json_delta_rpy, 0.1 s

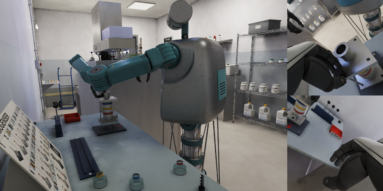R 422 -129 258, 0 0 -100, 71 71 0, 38, tips 14 20 124, 24 73 125, 7 73 125. L 469 268 207, 0 0 -100, 33 95 0, 19, tips 17 -30 124, 24 -64 125, 6 -64 125. Base. Camera -372 1018 393, 56 -81 -18, -82 -57 -3

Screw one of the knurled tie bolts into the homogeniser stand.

{"left": {"rotation": {"roll": 0.0, "pitch": -0.1, "yaw": 12.4}, "grip": 0.21, "index": {"index_x": -0.4, "index_y": -1.0, "index_z": 0.0}}}
